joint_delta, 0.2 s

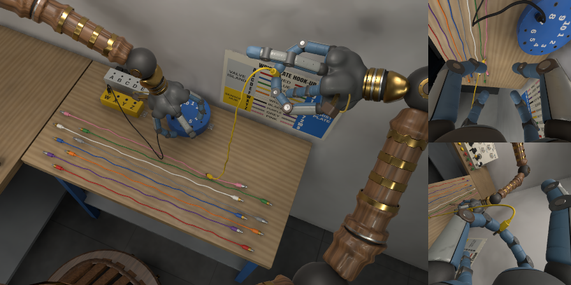R joints 46 70 -43 82 127 -102 14, 681 -224 637, -20 91 -37, 86 35 38, 7, tips 0 -13 161, 115 0 177, 0 14 161, -129 0 171. L joints 35 93 -115 105 88 -39 -45, 672 7 197, 12 -41 -90, 44 84 -33, 80, tips 0 49 179, 50 0 179, 0 -50 179, -50 0 179. Torso joints 509. Base. Camera 214 -379 1243, 39 23 -89, 59 -81 5

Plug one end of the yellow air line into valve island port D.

R494500510494510501497493t500507495m500487491r500500500 L479471491499468516469501t500500500i500500500m500500500r500500500 T502 B500500500
